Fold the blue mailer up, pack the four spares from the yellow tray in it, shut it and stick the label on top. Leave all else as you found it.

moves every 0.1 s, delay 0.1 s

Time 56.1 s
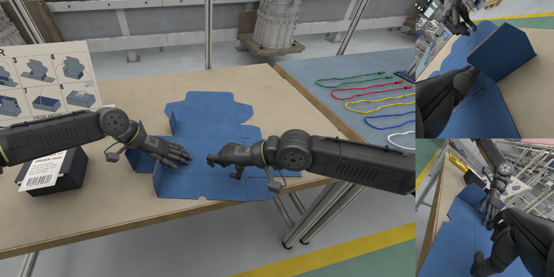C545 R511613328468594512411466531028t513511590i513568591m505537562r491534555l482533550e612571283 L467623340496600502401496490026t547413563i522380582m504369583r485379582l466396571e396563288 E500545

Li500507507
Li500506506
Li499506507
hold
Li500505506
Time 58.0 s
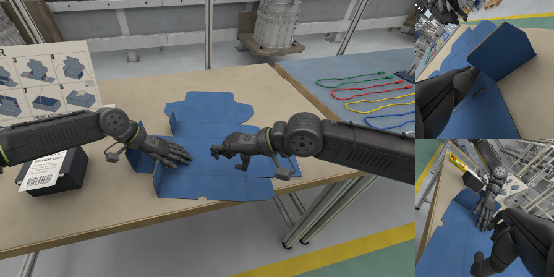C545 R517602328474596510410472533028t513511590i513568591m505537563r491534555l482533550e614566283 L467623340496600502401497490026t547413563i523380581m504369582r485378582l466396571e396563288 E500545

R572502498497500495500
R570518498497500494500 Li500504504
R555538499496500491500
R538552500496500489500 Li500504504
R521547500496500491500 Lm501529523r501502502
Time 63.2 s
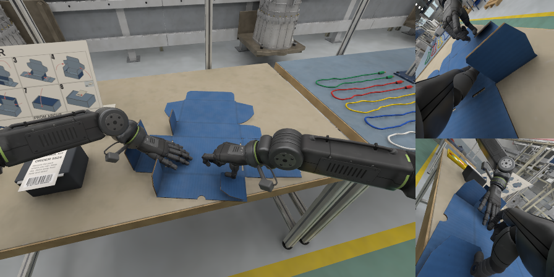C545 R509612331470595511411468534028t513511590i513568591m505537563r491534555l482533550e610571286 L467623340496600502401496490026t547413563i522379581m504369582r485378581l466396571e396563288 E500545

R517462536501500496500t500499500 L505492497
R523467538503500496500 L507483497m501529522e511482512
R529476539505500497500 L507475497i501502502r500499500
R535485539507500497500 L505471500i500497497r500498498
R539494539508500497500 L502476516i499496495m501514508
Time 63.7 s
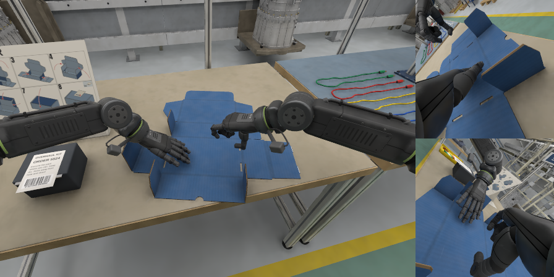C545 R517599344475596514410472533029t513511590i513568591m505537563r491534555l482533550e608564288 L468617339490599499401490491015t547413563i523383586m504387599r485379583l466396571e397559288 E500545

R541497539508500498500 L500484534i499498497m501500500r500498497
R542500539508500498500 L498494547500501502500i499499499m500480486r500498497
R542502539508501498500 L497503550m499477483
R541503538508501497500e498504502 L497513539m499482485e529508520
R539505536507501497500e496505503 L498522525500501500500
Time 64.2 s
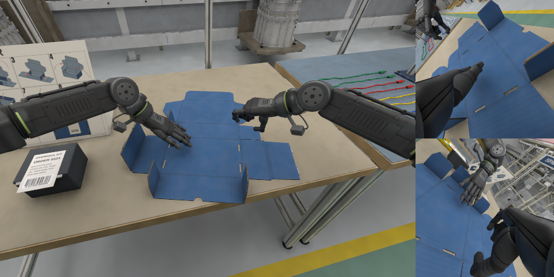C545 R532598360478595523409471530029t513511590i513568591m505537563r491534555l482533550e610566286 L468613352486599498401486492023t547413563i522379581m504376591r485380584l466396571e404557294 E500545

R534512532506501496500e494504505 L497525512r500498497
R528519526505501495500 L496524505m500499499
R521526520503501494500 L497522502
R515530515502502494500 L498521500
R510533511500502493500 L500522499m499501502
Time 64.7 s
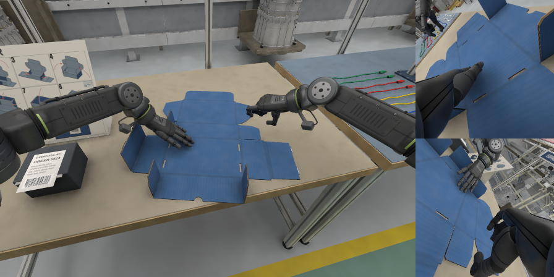C545 R544604371483594530408474529029t513511590i513568591m505537563r491534555l482533550e608567288 L467621357488599499401488492026t546413563i522379582m505369582r486379583l466396571e410561298 E500545

R507534508500502494500 L501523499i500502502m499503505
R504526505499501495500 L502521499499500504500i500502502m498505507r499500499
Li500503503m498505507
Lm498507509
Lm498508510r498503502
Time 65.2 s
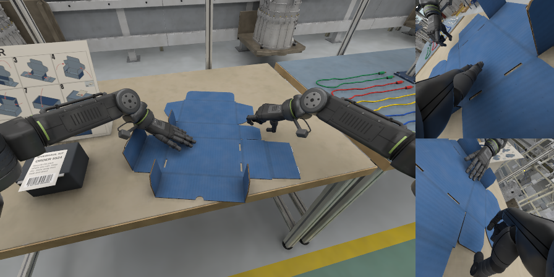C545 R547614374490595530407480530029t513511590i513568591m505537563r491534555l482533550e605571291 L468624358494600501401494492030t546413563i522376577m505365577r486375578l466396571e409565298 E500545

Li501504504r498503503
Li501504505m498511513r498503503
R500502500 Li501505506m498512515r498504503
R499512498500502500500 Li500505507m498514517r498504503
R497521496 Li500506507m497515517r498504503
R494522497500502501500 Lm497515517r497503502
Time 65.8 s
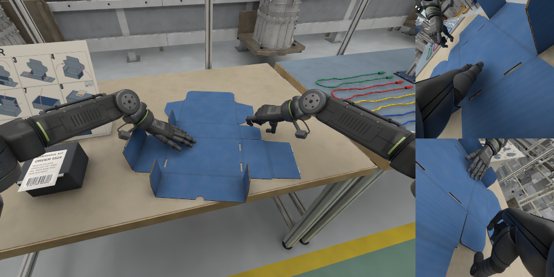C545 R547616374490595530407481531029t513511590i513568591m505537563r491534555l482533550e605571291 L468624359495600502400495492030t546413563i523376577m504365577r486375578l466396571e409565298 E500545

R493516498 Li500506507m497516518r497503502
R491509500500501500500 Li501506507m498517518r497502500
R491504501 Lm498518519
R490504501t501500500 Li501507508m498519519r498501499
R491503501500500501500 Lm498520520r498503502
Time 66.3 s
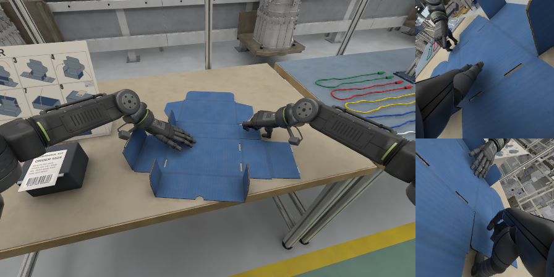C545 R544620374491595530407481533029t512511590i513568591m505537563r491534555l482533550e604573291 L468624359495600501400495492029t546413563i522377578m504366578r484376578l466396571e409565298 E500545

R494502501502499506500 Li501507509m498521521
R495500500504497511500 Li501508509m498522521r499503503
R497498500506496515500t503502500 Li501509510m498523522r500502503
R497495500506496516500 Lm498524522r500502503
R497490500505496514500 Li501510510m498524522r500502503
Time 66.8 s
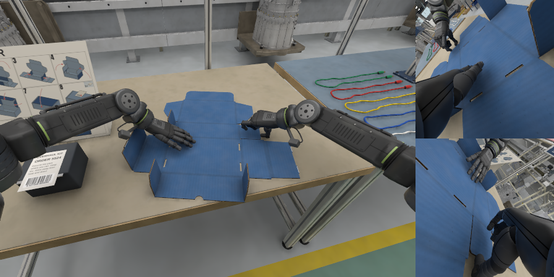C545 R542619374481592533409471529031t511509591i513568591m505537563r491534555l482533550e604576290 L468623359495600501400495492028t546413563i522378580m504367580r484378579l466396571e408565298 E500545

R495485501504497510500t504504499e503505495 Lm498525522r501502503
R491480501e502497499 Lm498526522
R487478501t503506498e501491503 Li501509509m498524521
R482479502t503506497e498490505 Lm498524521r500499500
R479481502500500502500t503505498e496490508 Lm498524521r501499500
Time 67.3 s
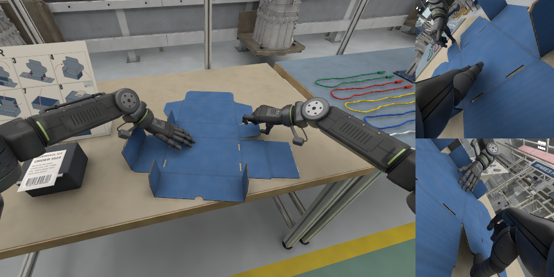C545 R540612373471588536412461525030t512510591i513568591m505537563r491534555l482533550e605578288 L468623359496600501400496492026t546413563i522380582m504368582r484379581l466396571e408565298 E500545

R474483503e494491508 Lm498525522r501500501
R470486503t504504498 Lm498526522r501503503
R465491503 Lm498527522r501503503
R461495504
R463495504t501499500 Li501508508r501503504
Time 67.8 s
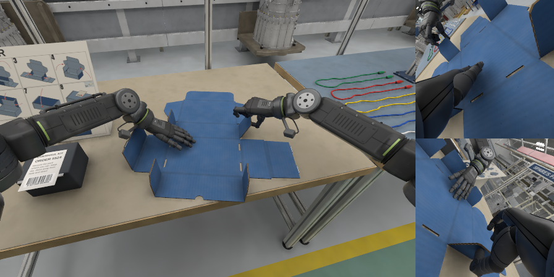C545 R531606374470588536412460525025t516515589i513568591m505537563r491534555l482533550e604574291 L468623359496600501400496492026t546413563i523380582m504368582r485378581l466396571e408565298 E500545

R463498503
R463506503t499497500 Lm498528523
R464514503t499497500
R468520503t498497500
R473525503t498498500 Lm497528523
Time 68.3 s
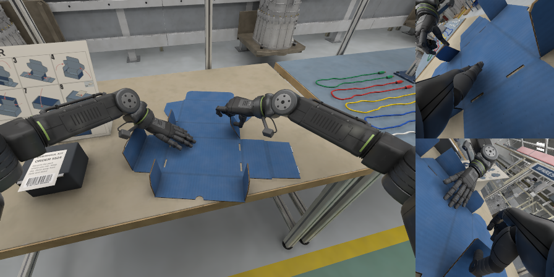C545 R518607375469588536412459525027t515513590i513568591m505537563r491534555l482533550e597574296 L468623359496600501400496492026t546413563i523380582m504368582r485378582l466396571e409565298 E500545

R479528502t498498500 Li501508507m497529523
R485527502e487510504
R490520501t499499500e492506502 Lr500503503
Re496503501 Li500508508
Lm497530523
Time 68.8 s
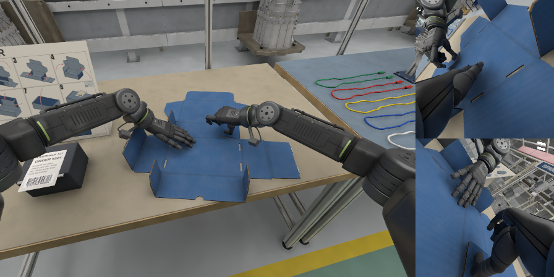C545 R511615375469588536412459525029t512511590i513568591m505537563r491534555l482533550e591578298 L468623359496600501400496492026t546413563i523380582m504369582r485378582l466396571e409565298 E500545

hold
R499504501 Lm498530523
Li501507507m498530523
R499500500500500500500t502499500
R499482491499501498500
R501461481498501496500 Li501506507
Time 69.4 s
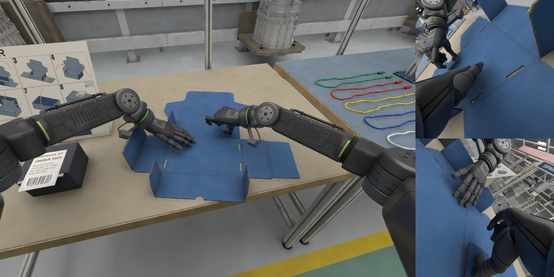C545 R511616375470588537412460525029t511511590i513568591m505537563r491534555l482533550e590578299 L468623359496600502400496492026t546413563i522380582m503369583r485379582l466396571e408565298 E500545

R514448472496502495500t502500500
R530449467493502495500t501500500 Li501506506
R549464468491502496500t500501500e543469474 Li500509508
R563479470489501497500
R572492473488501498500 Li501506506
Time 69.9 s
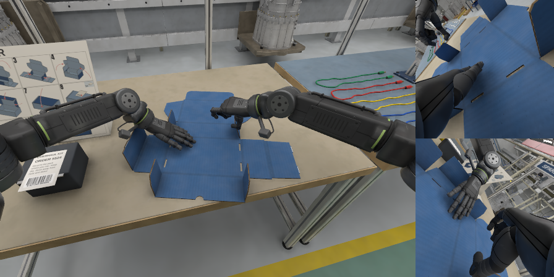C545 R517600366476591533411466529029t514511591i513568591m505537563r491534555l482533550e602565295 L468623359496600501400496492026t546413563i523380582m504369583r485379582l466396571e409565298 E500545

R576498474488501499500
R577500475488501499500 Li501505505
R577502476488501499500e532496459
R576507476488501498500
R572515478488501496500
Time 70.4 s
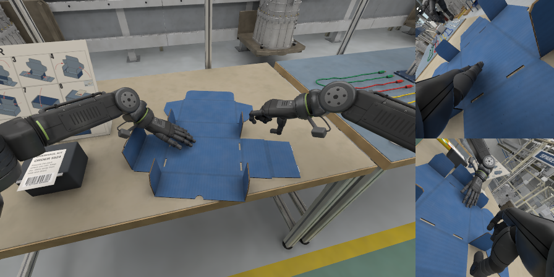C545 R545598355478596520411472535028t513511591i513568591m505537563r491534555l482533550e617563279 L468622359496600501400496492026t546413563i522380582m504369583r485379582l466396571e408565298 E500545

R557533482488501494500
R538550488490500491500 Lr501502503
R520558494492500492500 Li501505505
R507556498495500493500
R499541500 Lr500502502
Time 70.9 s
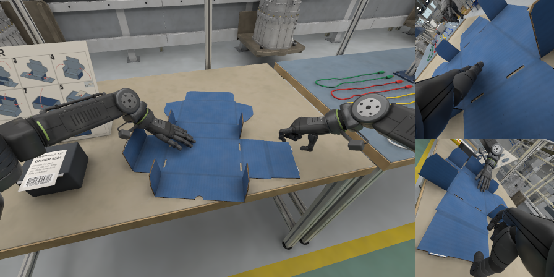C545 R566611348485599507410484539028t513511591i513568591m505537563r491534555l482533550e622565271 L468623359496600502400496492026t546413563i522380582m504369583r485378582l466396571e408565298 E500545

R494525501e496504506 Li501504505r500501501
R491511502
R490505501
R489504501t500499500 Li501504504
R490504501500500501500
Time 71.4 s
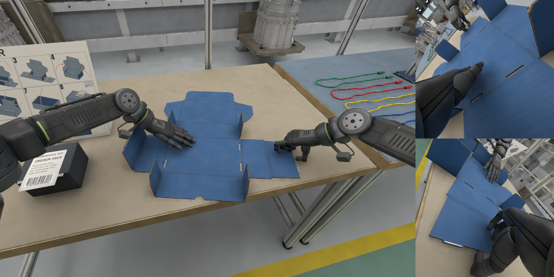C545 R565620348489599505409488540028t513512590i513568591m505537563r491534555l482533550e621567273 L468623359496600502400496492026t546413563i522380582m503369583r485378582l466396571e408565298 E500545

R493502501502500506500
R495500501504500511500 Lr501501501
R497497501506500515500 Li501504504
R497494502507500516500t503502500
R496488502506500514500 Lr501502502
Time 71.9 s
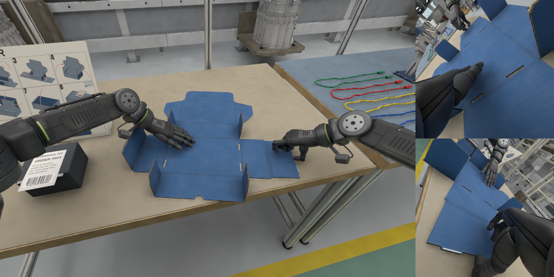C545 R563619348482598508410480539031t511509591i513568591m505537563r491534555l482533550e621568272 L468623359496600502400496492026t546413563i522380582m503369583r485378582l466396571e408565298 E500545

R494482502504500510500t504504499
R491478502
R486476501501500503500t503506498
R480476502t503507497
R475478502 Li501503503
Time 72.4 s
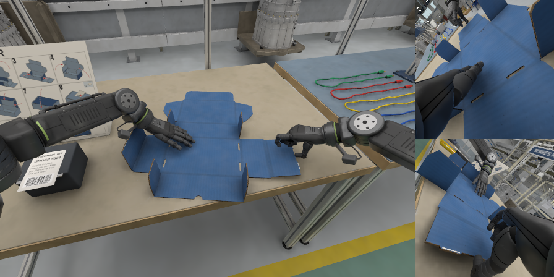C545 R562613348470594513413467538032t512507592i513568591m505537563r491534555l482533550e622569269 L468623359496600502400496492026t546413563i522380582m503369583r485379582l466396571e407565298 E500545

R470481503t504508497
R466484504
R461489504t503505498e492496515 L498518499i502503503m499530523r501501501
R459495505e491497516
R461495504t501500499e490496517 Lm499530523
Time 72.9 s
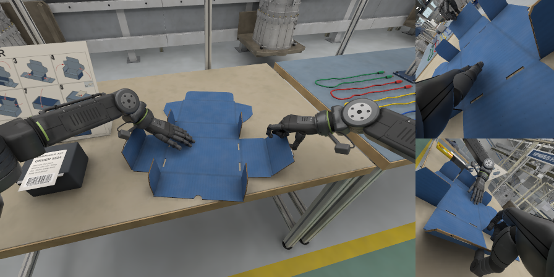C545 R552605349470594513413467538025t515515589i513568591m505537563r491534555l482533550e621566272 L468623359496600502400496492026t546413563i522380581m503369583r485378582l466396571e408565298 E500545

R461500503t500499500e488498519
R457508504l500499500 Li501504504
R456516504t502504498 Li502503503r501502502
R460522505t504508497r500499499
R466526504t506511495
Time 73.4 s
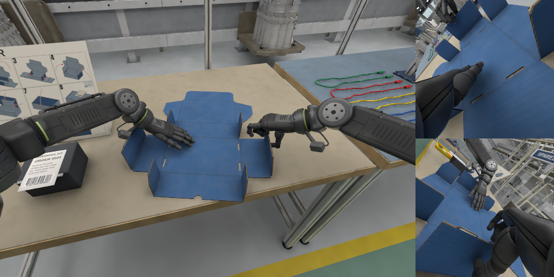C545 R539605350471595514413468537036t510504593i513568591m505537563r491536558l482533550e616565280 L468623359496600502400496492026t546413563i522380582m503369583r485379582l466396571e408565298 E500545

R476528503t502504497r500499499 Lm499530523r501502503
R484527502 Li501503504
R490521501t500499499
Li501504505
Rt499496500 Li501504504r500502502
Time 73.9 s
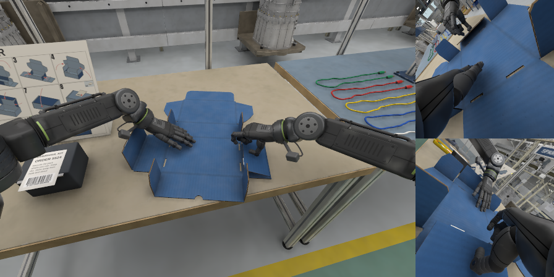C545 R529614350469594514414466538023t515516589i513568591m505537563r491534556l482533550e612570284 L468623359496600502400496492026t546413563i523379581m504369582r486378582l466396571e408565298 E500545

Rt499495500
Rt499495500
Rt499495500 Lr500503503
hold
Rt499496500 Li500504505
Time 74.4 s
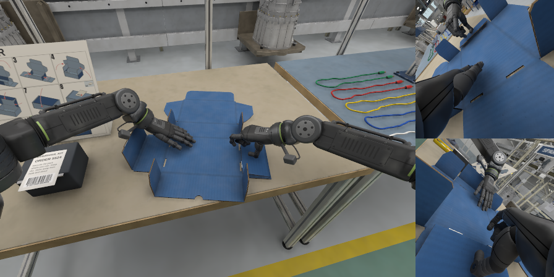C545 R529616350469594514414466538027t514513590i513568591m505537563r491534556l482533550e612571284 L468623359496600502400496492026t546413563i523380581m504369582r485378581l466396571e408565298 E500545

hold
R499488496499500499500
R497466485498501497500 Li501503504
R489451471495506493500e509458497
R477451458491514489500e506449501 Li501504505m498530523
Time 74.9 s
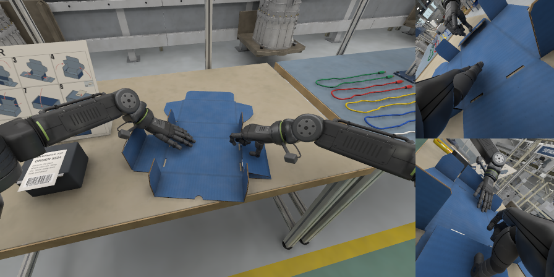C545 R529613349470595513414467538030t512510591i513568591m505537563r491534556l482533550e613569283 L468623359496600502400496492026t546413563i523379581m504369582r485378582l466396571e408565298 E500545

R465464450488523487500t501500499 Li500506507
R456480447487531486500
R451493448487537486500t501501499 Li501503503r500503503
R448501449488540487500t500501500 Li501507506
R450512453492539490500e433487550 Li501503503r501503504
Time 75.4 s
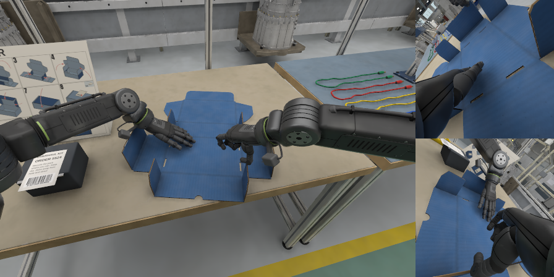C545 R517600330489599504424489564029t513510591i513568591m505537563r491534556l482532550e610554289 L468623359496600501400496492026t546413563i522380582m503369583r485379582l466396571e408565298 E500545

R456529458500535495500e428491546
R466545468506527500500e434496536 Li501503503
R479554481510516504500e451504524 Lr500503503
R490550493510508505500e470511514 Lr500502502
R497535501e486513506 Lr500502503
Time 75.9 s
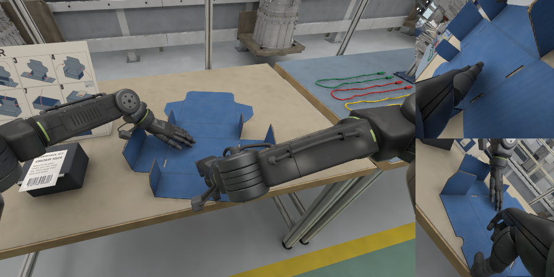C545 R502612315498600505457495590029t513511591i513568591m505537563r491534556l482532550e586551305 L468623359496600502400496492026t546413563i522379581m503369582r485378582l466396571e409565298 E500545

R500520506e496510502 Lm499530523r501503503
R501509509e502504500 Lr501503503
R502505510e503502499 Lm499529523r501504504
R502503510e502500499 Lr500503503
R501502508501500501500
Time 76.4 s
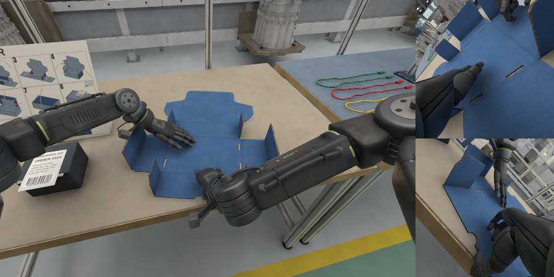C545 R501620316495599511460488591029t513511591i513568591m505537563r491534556l482532550e582554306 L468623359496600502400496492026t546413563i522379581m504369582r485378582l466396571e409565298 E500545

R501501507504500502500
R501499505507500503500
R501498505510500504500t498502499 Lr501503504
R501494505509500505500 Li502504504
R501487505508500504500t497504499 Lm500530523
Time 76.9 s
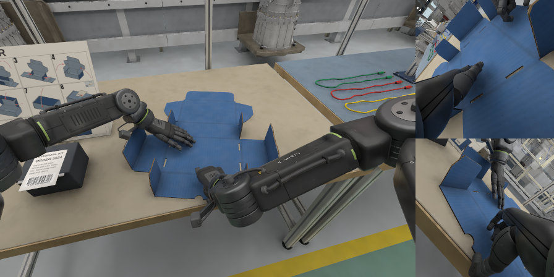C545 R501620318493598516460482590031t515509591i513568591m505537563r491534556l482532550e583555306 L468623359496600502400496492026t546413563i522379581m503369582r485378581l466396571e409565298 E500545

R501482507e506489498 Lr501503503
R501478511t496505498 Li502504505
R501477516t496506498
R501477520t495506497 Lm500529523r502503503
R501478524t496507497 Lm501529523
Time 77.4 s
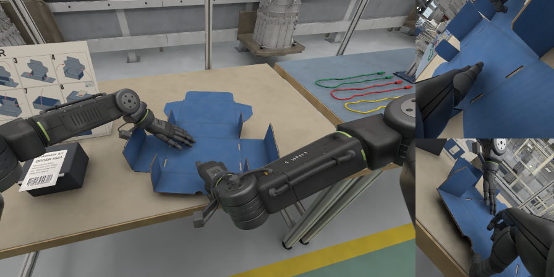C545 R501614319489597523461475588032t515508592i513568591m505537563r491534556l482532550e585553305 L468623359496600502400496491026t546413563i522379581m503369582r485378582l466396571e409565298 E500545

R501480528t495507496 Li503504504
R502484531t495507497
R502489534t495507497e505489496
R502495533e504493497 Lm503529523
Re502497499 Li504504504
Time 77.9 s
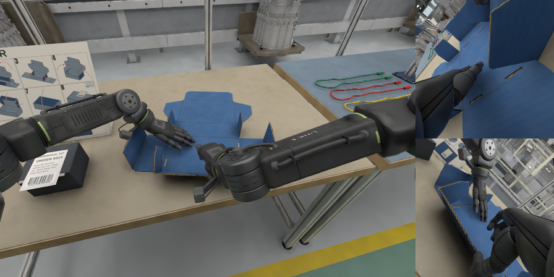C545 R501605327490597523461475588028t514511590i513568591m505537563r491534556l482532550e588547304 L468623360495600502401495490026t546413563i521380581m501369582r484379582l466396571e409565299 E500545

Li504504504m504530523r503503504
R501500506t499500499
Rt499499500 Lm502530523r501503504
Rt499498500 Lr500503504
Rt500498500 Lr500502503
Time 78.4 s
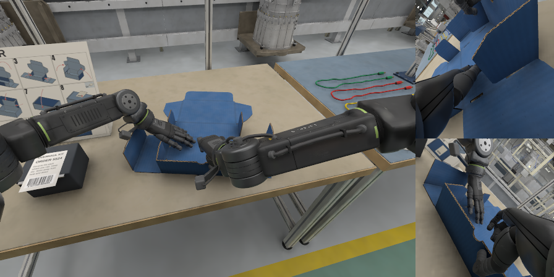C545 R502605332490597523461475588024t511515589i513568591m505537563r491534556l482532550e588546303 L468624359496600502401496491026t546413563i523379581m504369582r487378582l466396571e409566298 E500545

Rt500498500 Li502504505m502529523r500503503
Rt500498500
Rt500498500 Lr500504504
Rt500498500 Lm501529523r499502503
Li502505505
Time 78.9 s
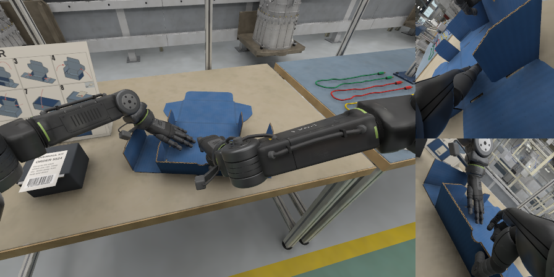C545 R502605332490597523461474588028t512512590i513568591m505537563r491534556l482532550e588546303 L468624359496600502401496491026t546413563i523379581m504369582r486379582l466396571e409566298 E500545

Rt500499500 Lr499502502
hold
Rt500500501i500500501 Li502504504
Rt501498505i500504507m500500507r500499502 Lr499502501
Rt500492511i501512512m499508525r500498517l501498509 Lr499502501
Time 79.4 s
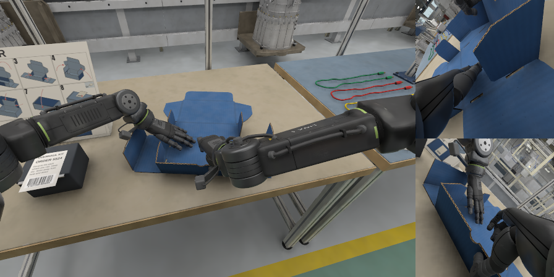C545 R502605332489597523461474588030t513510591i513568592m505537563r491534556l482532550e588546303 L468624359496600502400496491026t546413563i523379581m503369582r486379582l466396571e409566298 E500545

Rt500486512i503515511m498532539r498516540l500507530 Lm502529523r499502501
Rt496486507i504515505m499545534r496544544l495532540 Lr499502500
Rt497491502i504509501m499542517r498556527l493551527 Lr499501499
Rt500497501m500523503r500542506l494544507 Lr499501499
Rt501499500m500512499r501519498l499523496 Lr499501499
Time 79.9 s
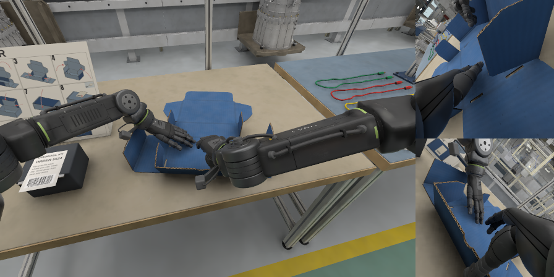C545 R502605332489597523461474588080t513490603i517589604m503578606r488570604l478561592e588546303 L468624359496600502400496491027t546413563i523379581m503368582r485378581l466396571e409566298 E500545

Rm500505499r501506498l501510495 Li502505505r499499497
R500500501t500501500l500507497 Lr499501501
R501501503496502499500t499507502i500495501m500494500r500495500l500497501 Lm502529523r500498500
R503502508488506496500i500489501m500489500l500496502 Li502505506r500498500
R505503512479511493500t499516503i500497501m500498500l500499501 Lr501500502
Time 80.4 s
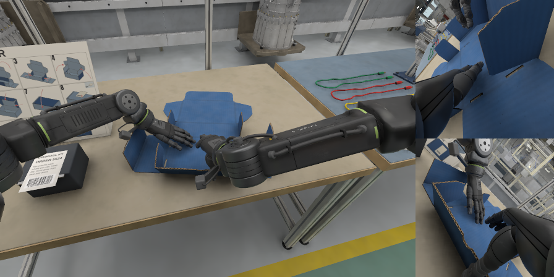C545 R502605332490597523461475589080t514488603i518588605m503588605r490588602l477585587e588546303 L468624359496600501400496491027t546413563i523379580m503368581r484378579l466396571e409566298 E500545

R506504515474514492500t500530503i499493502m500498501 Lr501502503
R505504515471514491500t501545498i499485503m500495501
R504505513469514492500t503545493i499480502m500491501 Li502505505
R502506510468513492500t503535490i500483500m500490499r500499500e476495507 Lm503529523
R501507507467512493500t500484498i501507497m500497499r500491500l500494503e474495507 Li502505505r501502502
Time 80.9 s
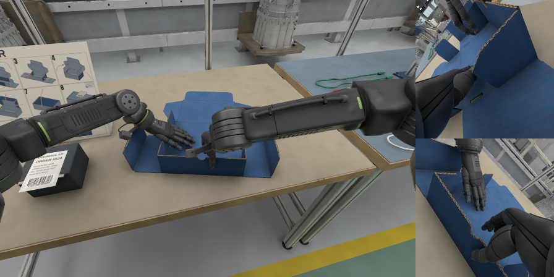C545 R504607336501600493475507596042t513518606i517569608m503578606r489584602l477583588e582542305 L468624359496600501401496491027t546413563i523379581m503368582r485377580l466396571e409566298 E500545

R499508504467510494500t500475497i501515497m500504499r500495500l500497501e470492507 Li502506506
R497509501466509495500t500472497e467492507 Lr501502503
R497511497468507496500t499481496e469495506
R497513497473505497500t499491498e472499505 Lr500503503
R498515499479503498500t499498499e475503505 Lr500504504
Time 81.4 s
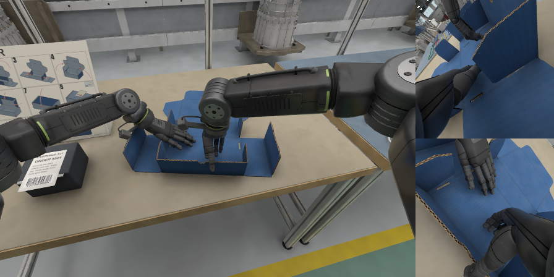C545 R504609335505587451490550586074t513491602i518578605m503578605r489579602l477577591e572539307 L468623359496600501401496491027t546413563i523379581m504368581r485377581l466396571e409565298 E500545

R499516501485502499500t500503501e480504504 Li502506507
R499514502490501499500t500507502 Lr501503503
Rt501509502 Lr501503503
R500513499t501511502i500504500
Rt501511502i500505500m500503501 Li502507507r501503504
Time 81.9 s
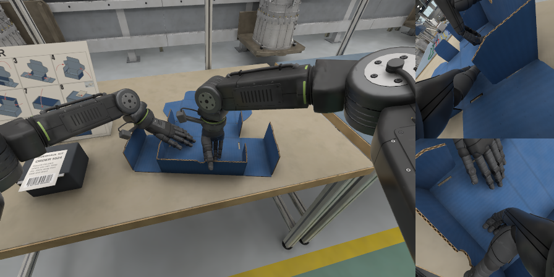C545 R503612335505576435493565576074t511488601i517575605m503576605r489579602l477577591e564539309 L468623359496600501401496490027t546413563i522379581m503369582r485378581l466396571e409565298 E500545

Rt501511502i501506500m500504501
Ri501506500 Li502507506
Rt502511502i501507500 Li503506505
Rt502511502m501504501 L499514498m505528522
Rt502512502i501507500 L500507498i503507506
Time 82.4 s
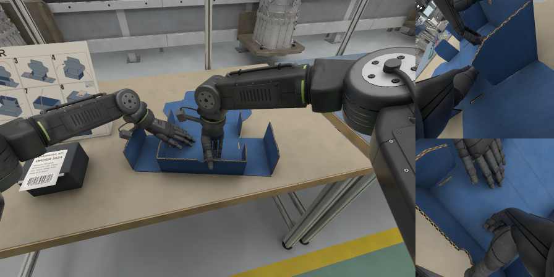C545 R503611335505575434493566575073t511491602i517576606m503578605r489579602l477578591e564539309 L468623360495600501401496490026t546413563i522380581m502369582r485378582l466396571e409565299 E500545

Rt502510502i501506499m501502500r500499500l499501500 L502499498i503507507r502503503
Rt502516503i501500500m500498500r500494500l500497501 L505490498
Ri500499500 L506481499m506527521
Rt501517503 L505473499i501502502m507524518r500498498e507478506
L503464501i499496496m506521514r499497497
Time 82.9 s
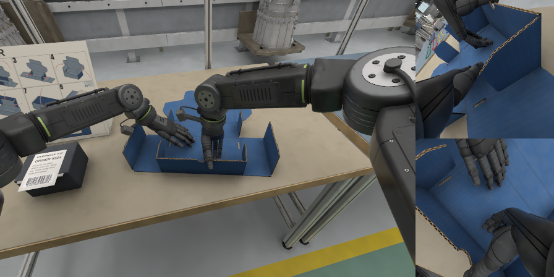C545 R503611335505575434493566574074t511488602i518574606m503576605r489574602l477576591e564539309 L469619358491600500401491491018t546413563i524386588m502378592r486381585l466396571e409563299 E500545

L503454505i498494495
R501513498 L503454507i498495495m498491494
L502467506i499497497m496479486
Lm496481486
Rm500501500 Lm497488490
